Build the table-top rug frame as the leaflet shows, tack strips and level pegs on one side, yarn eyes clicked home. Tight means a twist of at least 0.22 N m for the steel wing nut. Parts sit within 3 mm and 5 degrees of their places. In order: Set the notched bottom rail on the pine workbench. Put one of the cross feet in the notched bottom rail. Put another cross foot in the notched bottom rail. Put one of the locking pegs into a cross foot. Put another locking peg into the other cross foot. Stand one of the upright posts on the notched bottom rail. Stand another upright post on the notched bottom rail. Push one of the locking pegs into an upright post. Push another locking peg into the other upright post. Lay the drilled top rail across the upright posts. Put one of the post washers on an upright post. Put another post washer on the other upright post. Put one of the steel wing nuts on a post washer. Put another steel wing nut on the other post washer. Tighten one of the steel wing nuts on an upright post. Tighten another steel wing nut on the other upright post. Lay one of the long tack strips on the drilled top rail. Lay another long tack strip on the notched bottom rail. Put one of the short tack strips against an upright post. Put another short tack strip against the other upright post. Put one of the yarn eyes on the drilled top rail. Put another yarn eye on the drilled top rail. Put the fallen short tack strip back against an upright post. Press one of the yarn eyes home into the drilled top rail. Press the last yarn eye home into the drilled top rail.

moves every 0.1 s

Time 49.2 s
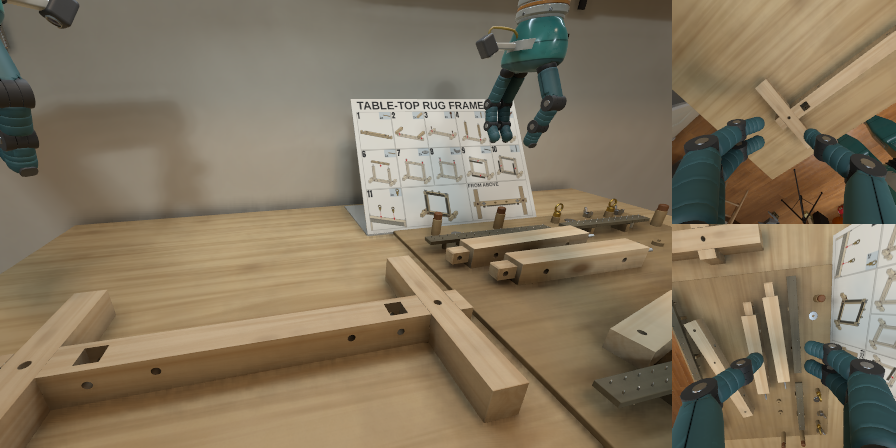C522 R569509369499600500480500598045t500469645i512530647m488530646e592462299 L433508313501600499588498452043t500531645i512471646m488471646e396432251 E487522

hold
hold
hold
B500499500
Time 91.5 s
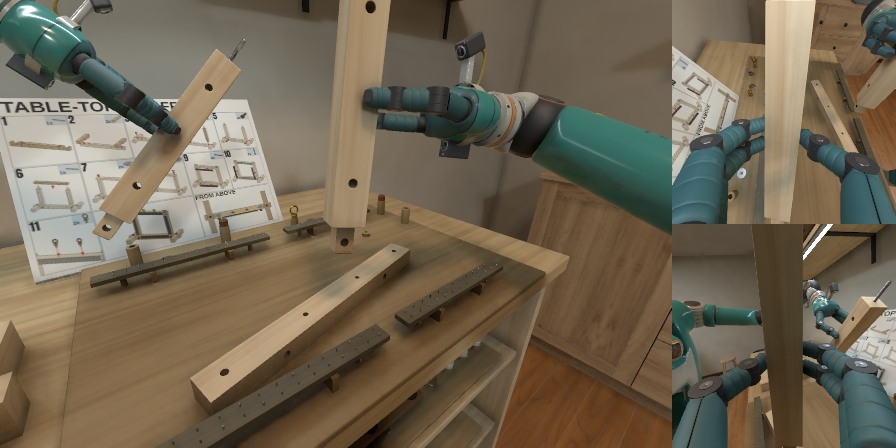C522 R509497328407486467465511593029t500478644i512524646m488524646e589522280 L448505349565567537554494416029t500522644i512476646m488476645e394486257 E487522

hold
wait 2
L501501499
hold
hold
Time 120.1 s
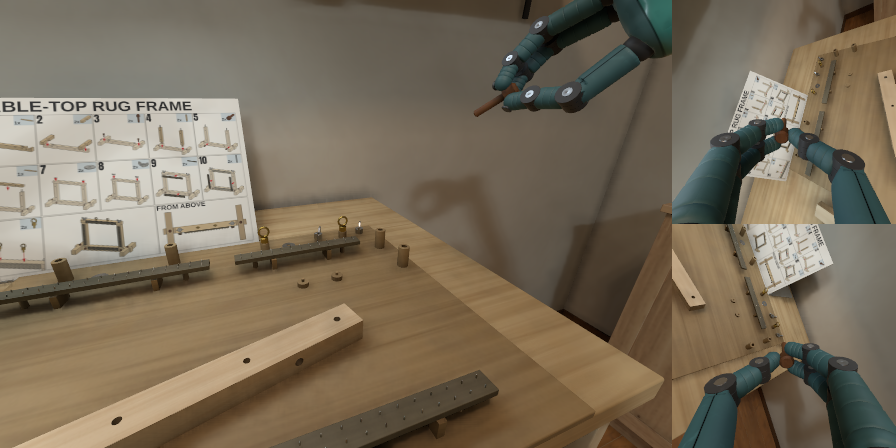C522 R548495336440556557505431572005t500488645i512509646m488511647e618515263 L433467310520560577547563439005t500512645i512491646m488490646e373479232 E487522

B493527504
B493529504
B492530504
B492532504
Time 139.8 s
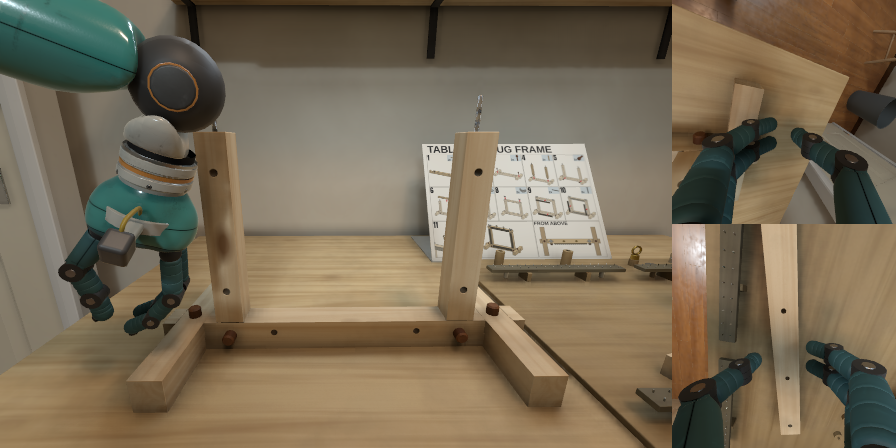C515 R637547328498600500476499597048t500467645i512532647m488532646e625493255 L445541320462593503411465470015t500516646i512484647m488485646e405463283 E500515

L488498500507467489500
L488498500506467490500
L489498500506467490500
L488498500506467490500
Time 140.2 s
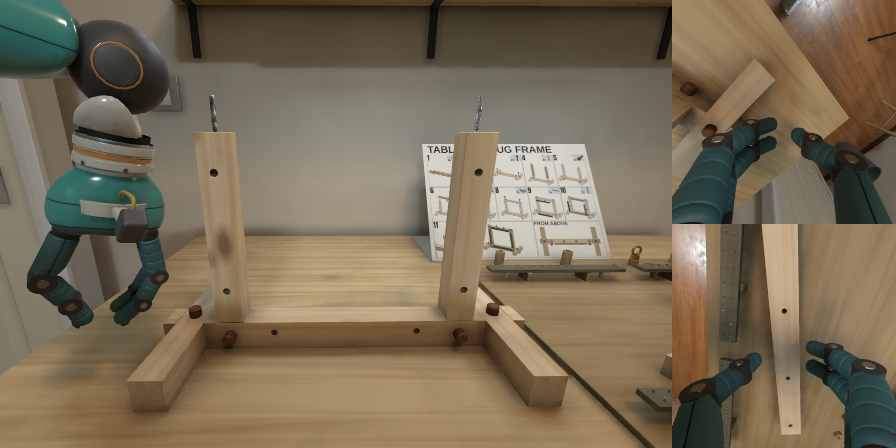C515 R637547328499600501476499597048t500467645i512532647m488532646e625493254 L441540320478598497434483427015t500516646i512484647m488485646e395464277 E500515

L488498500506467491500
L488498500505466491500
L488498500505466491500
L489498500505470492500
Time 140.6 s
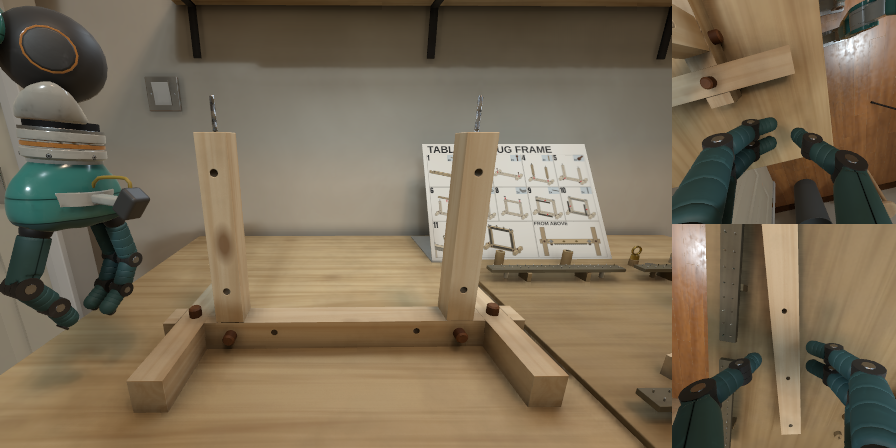C515 R637547328499600501476499597048t500467645i512532647m488532646e625493254 L436539320492600497470495405015t500516646i512484647m488485646e387464270 E500515

L492499500504476493500
L495500500502486496500
L498500500500495499500
L500499500500499500500
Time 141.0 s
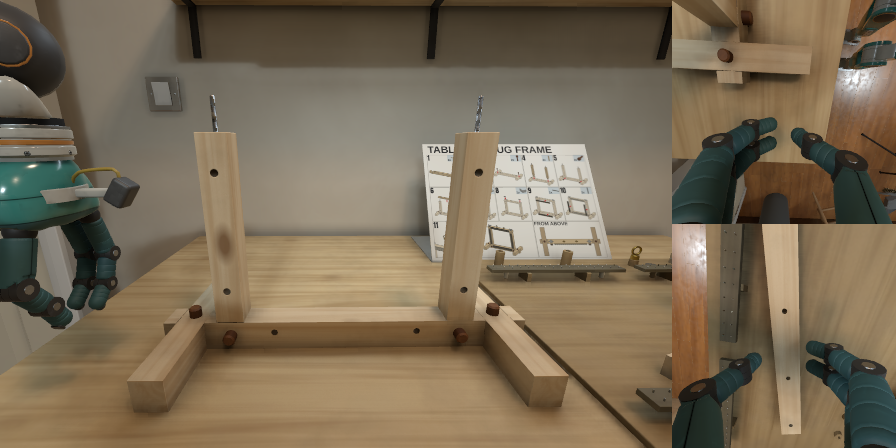C515 R637547328499600501476499597048t500467645i512532647m488532646e625493255 L433539320501600500500500400015t500516646i512484647m488485646e383465266 E500515

hold
R500500500
R500506501
R500514503501499501500
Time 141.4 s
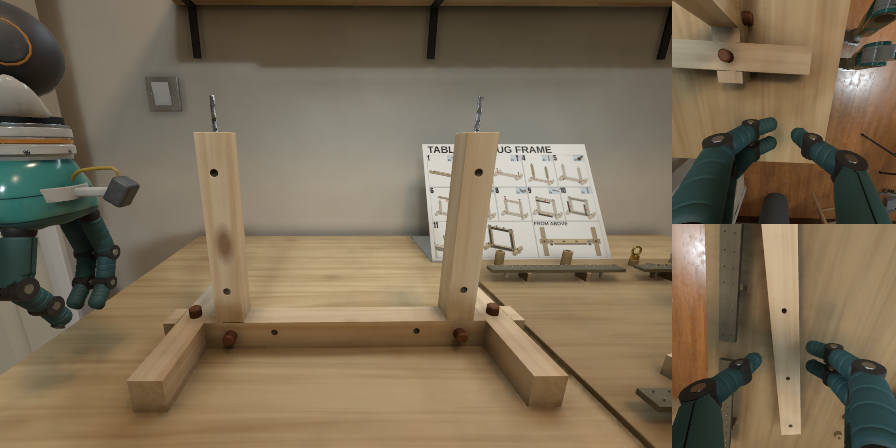C515 R637548329499600501476499597048t500467645i512532647m488532646e624494255 L433538320501600500500500400015t500516646i512484647m488485646e383464266 E500515

R500519503
R501518501
R500514500
R500510500
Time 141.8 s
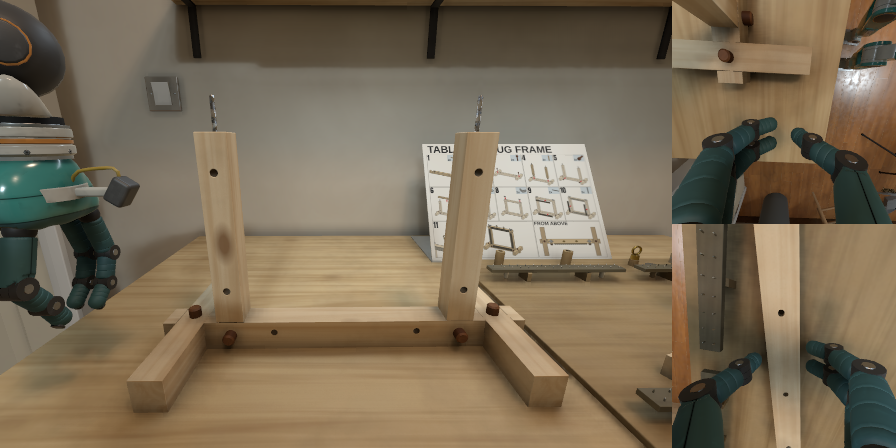C515 R637555329498600501475498597048t500467645i512532647m488532646e623497255 L433538320501600500500500400015t500516646i512484647m488485646e383464266 E500515

R500506500
hold
hold
Rt500502500i500498500m500499500
Rt500510500i500490500m500490500
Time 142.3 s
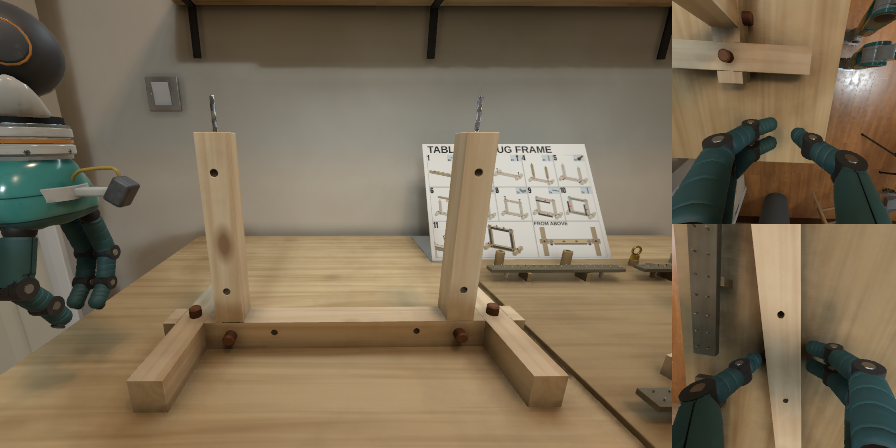C515 R637557329498600501475498597048t500467645i512532647m488532646e623497255 L433538320501600500500500400015t500516646i512484647m488485646e383464266 E500515

Rt500512500i500488500m500488500
Rt500511500i500489500m500488500
Rt500505498i500497499m500497499
Rt500516494i500488496m500489496
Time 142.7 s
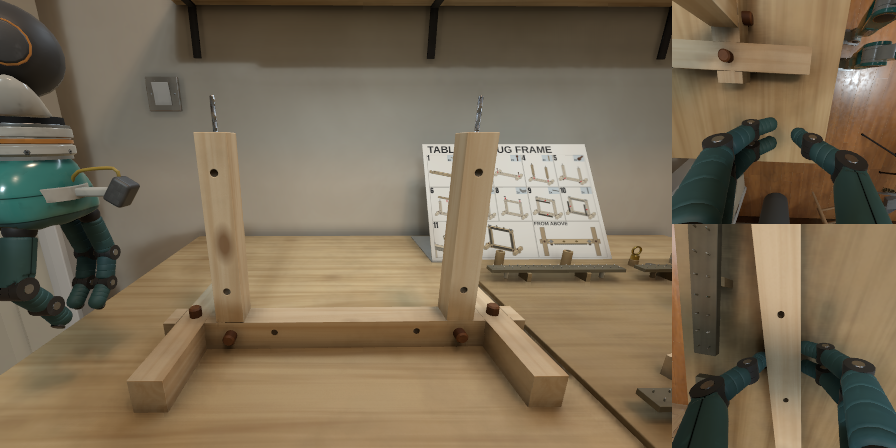C515 R637557329498600501475498597032t500475646i512524647m488524647e623497255 L433538320501600500500500400015t500516646i512484647m488485646e383464266 E500515

Rt500528487i500479492m500480492
Rt500530486i500477491m500478491
Rt500531485i500475490m500476491
R500497500 L500500490
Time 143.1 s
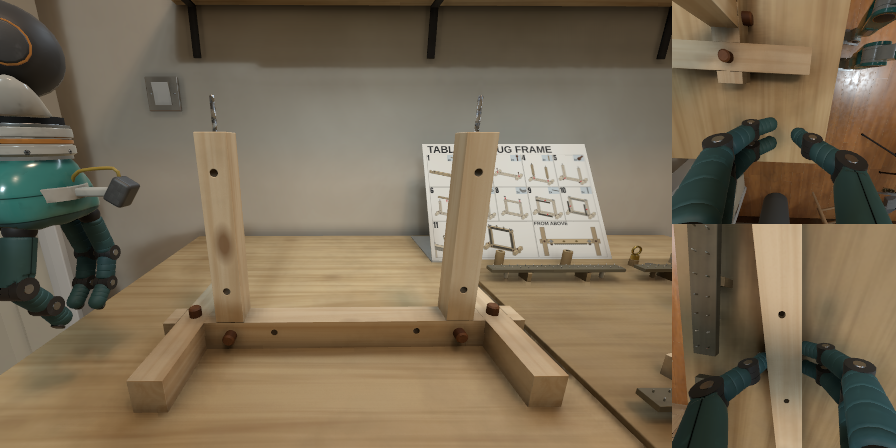C515 R637557329498600501475498597030t500477645i512523646m488523646e623497255 L433538319501600500500500400015t500516646i512484647m488485646e383464266 E500515

R500493500t500530486 L500500476
R500483500 L500500465
R500473499 L499501459e485491479
R489466496500501500500 L499501459e486490479
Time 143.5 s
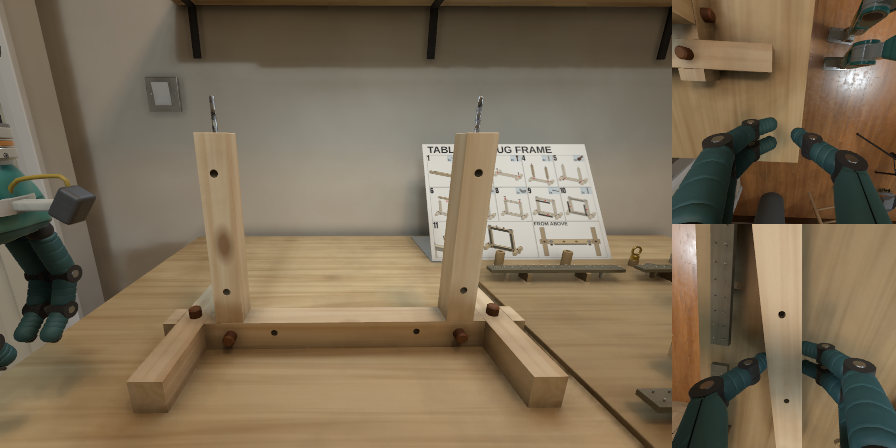C515 R637548329498600502475498597030t500477645i512523646m488523646e624495255 L433539304500600501500501400015t500516646i512484647m488485646e377462259 E500515

R474463492500502500500 L500500464
R460466488500503500500 L500501475
R452467486500503500500e510490489
R447469484500503500500e510479492 L500500499
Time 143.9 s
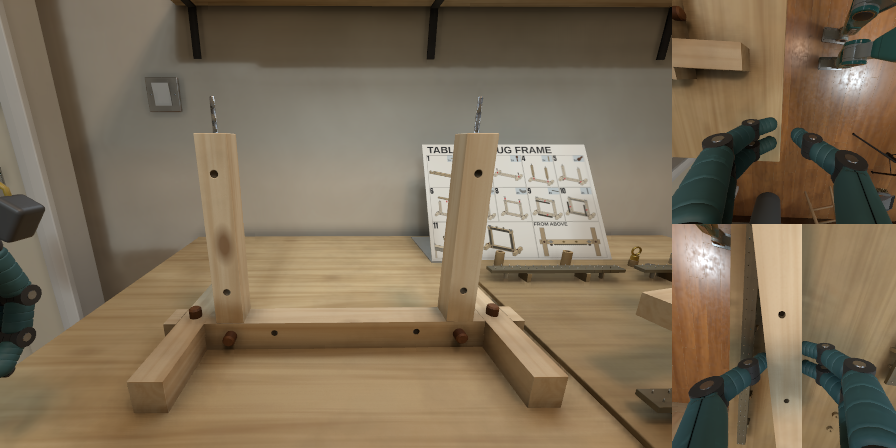C515 R619534323499600502479498598030t500477645i512523646m488523646e628491250 L433539296501600501500501400015t500516646i512484647m488485646e374460253 E500515

R446470483499504500500e508472496
R446469484499504501500e504472502
R446470483499504501500e501474506
R445470483500504501500e498474509
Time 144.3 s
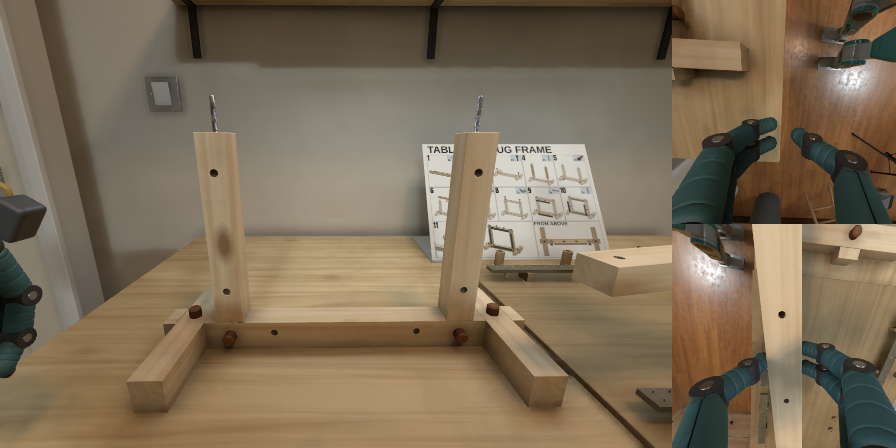C515 R596520315500600501485499599030t500477645i512523646m488523646e630479250 L433539296501600500500500400015t500516646i512484647m488485646e374460254 E500515

R446469484500504501500e494473513
R446469484500503501500e490473516
R445469484499503501500e486476520
R445469484499504501500e482476523
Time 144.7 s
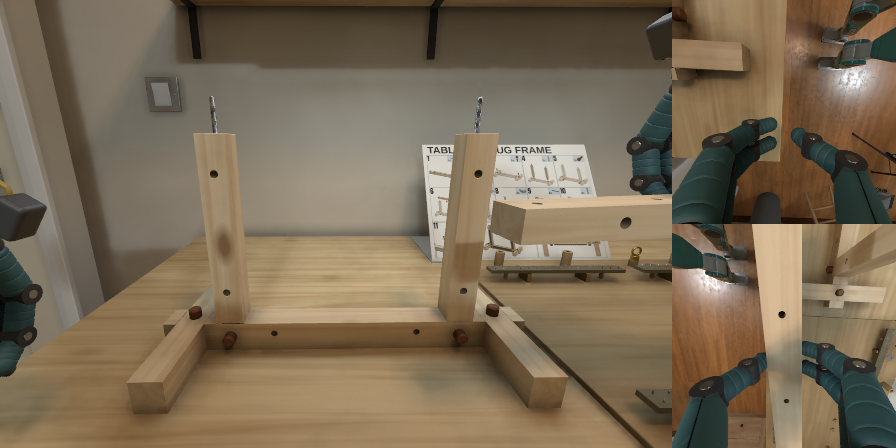C515 R572507308499600501490499599030t500477645i512523646m488523646e626469257 L433539296501600500500500400015t500516646i512484647m488485646e374460254 E500515

R445471485500504501500e479474524
R445470484500503501500e476469524
R446470484499503501500e472470525
R446469484500504500500e468469524
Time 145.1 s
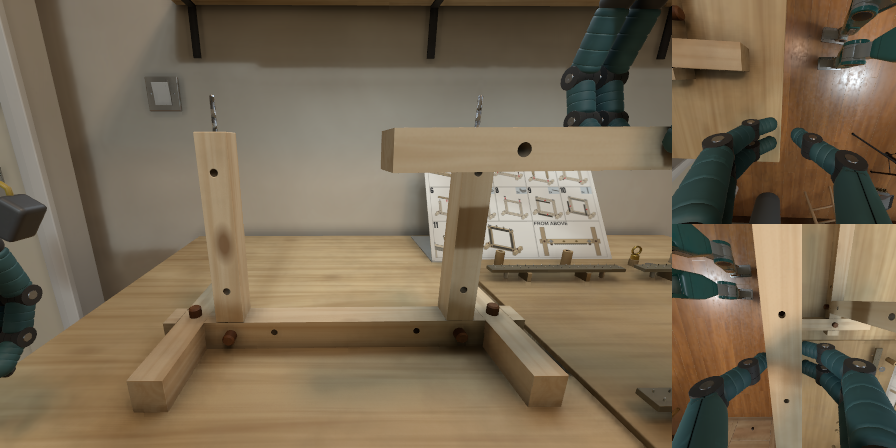C515 R549494301500600500495500600030t500477645i512523646m488523646e616456267 L433539296501600500500500400015t500516646i512484647m488485646e374460254 E500515

R446469484500504500500e464472523
R452473485e466474518
R462480488500502501500e472476511
R477487493e483484506
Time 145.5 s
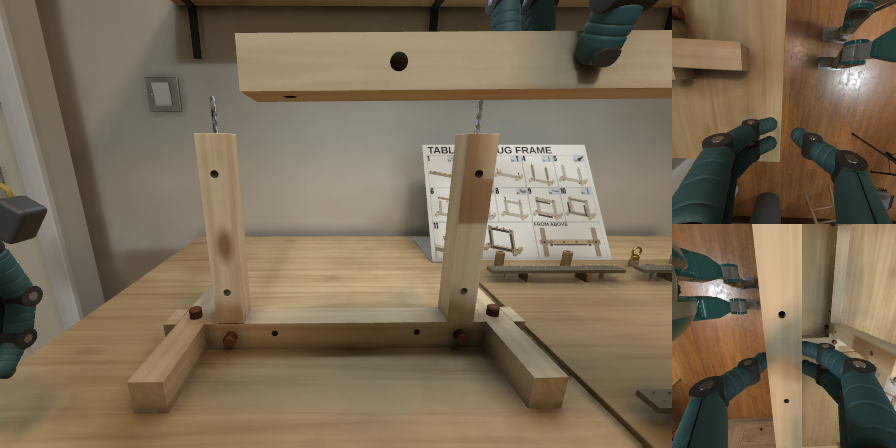C515 R531485295500600500498500600030t500477645i512523646m488523646e602445275 L433539295501600500500500400015t500516646i512484647m488485646e374460254 E500515

hold
hold
hold
hold
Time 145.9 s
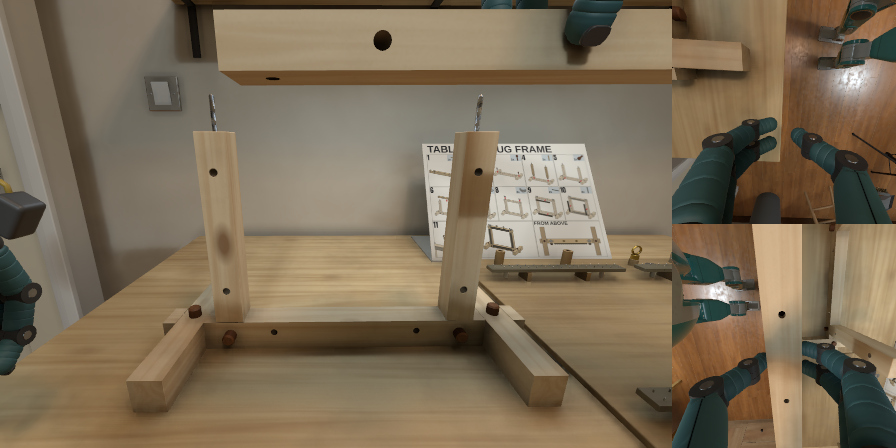C515 R529483295499600500499500600030t500477645i512523646m488523646e600443276 L433538296501600500500500400015t500516646i512484647m488485646e374460254 E500515

R499500500 B506499501
B520497502
B535495502
B545493503
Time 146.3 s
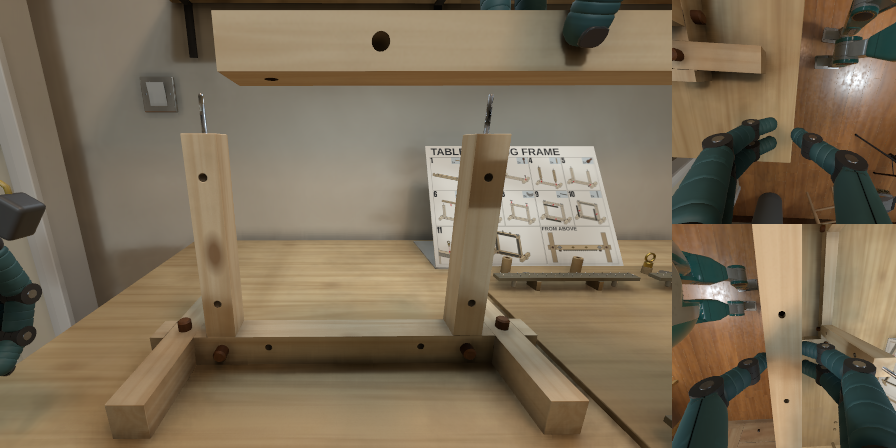C515 R529483294499600501499499600030t500477645i512523646m488523646e600443274 L433538296501600501500501400015t500516646i512484647m488485646e373460252 E500515

B546493503
B537494503
B522497502
hold
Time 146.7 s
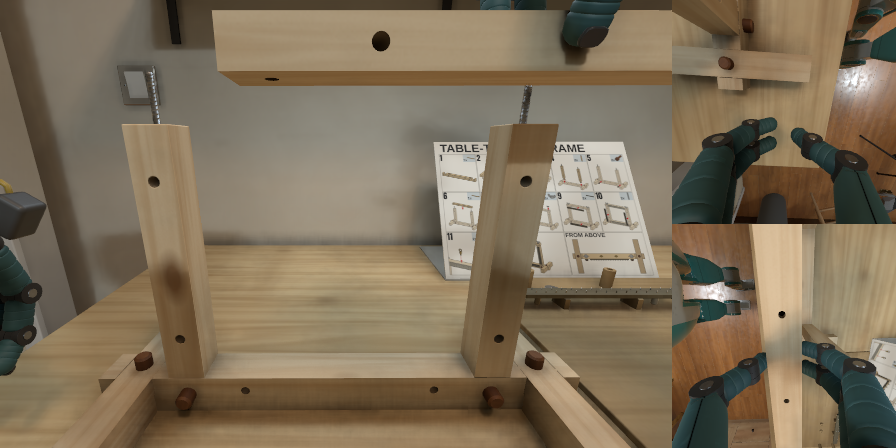C516 R529484295499600500499500600030t500477645i512523646m488523646e600443275 L433538295500600500500500400015t500516646i512484647m488485646e373460252 E500515

hold
hold
hold
hold
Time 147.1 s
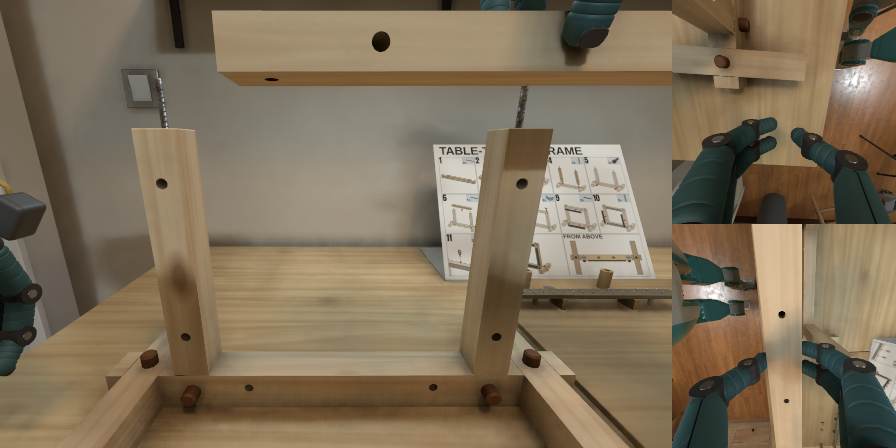C515 R529484295499600500499500600030t500477645i512523646m488523646e600443276 L433538296501600500500500400015t500516646i512484647m488485646e374460254 E500515

hold
hold
hold
hold
